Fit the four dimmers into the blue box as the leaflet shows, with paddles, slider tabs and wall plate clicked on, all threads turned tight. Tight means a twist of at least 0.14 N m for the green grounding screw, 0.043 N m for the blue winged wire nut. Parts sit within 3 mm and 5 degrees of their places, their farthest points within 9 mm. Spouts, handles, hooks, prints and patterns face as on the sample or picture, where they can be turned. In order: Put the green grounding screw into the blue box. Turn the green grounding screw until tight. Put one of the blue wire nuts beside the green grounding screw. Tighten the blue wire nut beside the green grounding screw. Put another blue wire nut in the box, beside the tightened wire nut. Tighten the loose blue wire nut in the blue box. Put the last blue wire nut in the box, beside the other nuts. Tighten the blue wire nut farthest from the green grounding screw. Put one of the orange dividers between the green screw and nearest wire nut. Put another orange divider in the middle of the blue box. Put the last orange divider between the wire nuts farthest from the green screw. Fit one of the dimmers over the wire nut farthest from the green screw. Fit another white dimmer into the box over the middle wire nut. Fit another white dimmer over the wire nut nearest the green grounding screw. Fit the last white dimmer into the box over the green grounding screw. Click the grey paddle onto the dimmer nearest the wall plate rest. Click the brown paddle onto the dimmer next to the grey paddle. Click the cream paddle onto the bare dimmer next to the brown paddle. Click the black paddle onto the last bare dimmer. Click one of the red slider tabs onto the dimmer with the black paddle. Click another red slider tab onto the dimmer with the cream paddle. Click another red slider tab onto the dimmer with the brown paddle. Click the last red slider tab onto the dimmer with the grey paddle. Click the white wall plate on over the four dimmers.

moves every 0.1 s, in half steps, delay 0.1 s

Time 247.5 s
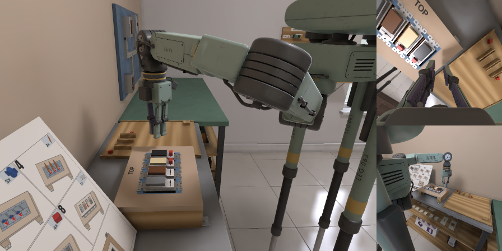C521 R476568420501600500412501547019e527515351

R431510607500386503500e416502591
R433512606499386501500e423512593
R434514604501388501500e431508599
R431520607501386501500e440502607
R433522606500392503500
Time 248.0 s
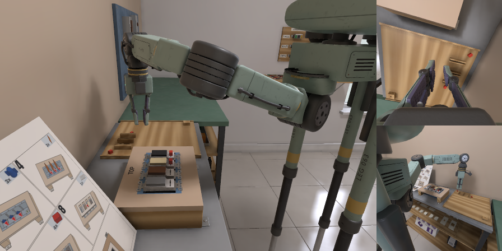C521 R458571447501600500413501451019e508516376

R433528606500398503500
R439534594500412503500
R447542580500430503500
R466542551500458503500
R484540521501484501500
